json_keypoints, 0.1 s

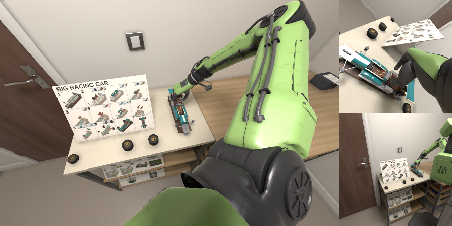R 469 -399 117, 15 -9 -98, 43 90 -1, 19, tips 15 23 124, 15 72 126, 6 43 74, -10 41 65. Base. Head -38 52. Camera 109 -47 636, 48 -38 -79, -61 -79 0
{"arm": {"points": [450.5, -388.7, 235.5, 460.1, -416.8, 117.6, 476.9, -381.4, 117.1], "thumb": [15.3, 23.2, 124.4], "index": [14.8, 71.5, 125.8], "middle": [6.1, 43.3, 73.8], "ring": [-10.1, 40.5, 65.5]}, "base": [0.0, 0.0, 0.000], "head": [-0.662, 0.909]}

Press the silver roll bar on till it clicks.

{"arm": {"points": [450.5, -387.8, 236.1, 460.4, -415.5, 118.3, 476.6, -381.2, 117.7], "thumb": [14.8, 25.6, 124.4], "index": [14.7, 67.8, 125.8], "middle": [5.8, 43.8, 73.7], "ring": [-10.2, 40.9, 64.8]}}
